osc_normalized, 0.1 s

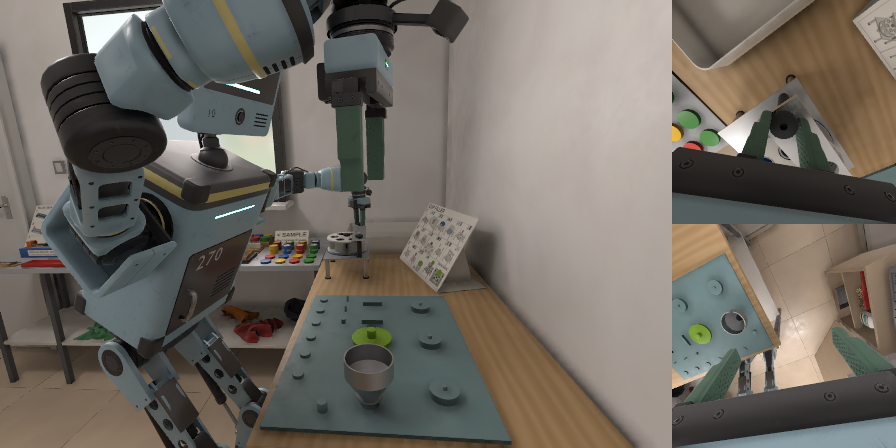R 569 -348 493, 0 0 -100, 0 -100 0, 110. L 295 786 190, 1 0 -100, 81 -59 1, 31. Base. Camera 644 -705 517, -29 93 -21, 96 29 -4

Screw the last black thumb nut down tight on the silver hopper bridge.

[0.000, 0.000, 0.000, 0.000, 0.000, 0.000, -1.00, 0.000, 0.000, 0.000, 0.000, 0.000, 0.000, 0.63, 0.000, 0.000, 0.000]
